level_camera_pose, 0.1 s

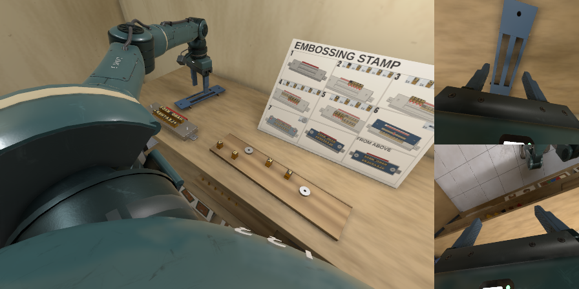R 438 186 -236, 0 100 0, -65 0 76, 110. L -71 381 692, -1 100 0, -63 -1 78, 68. Base. Head 49 47. Camera 443, 0 73 68, 100 0 0
R610547191500600500435500576110 L482595423499600500437499578068 B500500500 E500500

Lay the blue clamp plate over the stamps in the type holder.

L483599423499600500437499578068
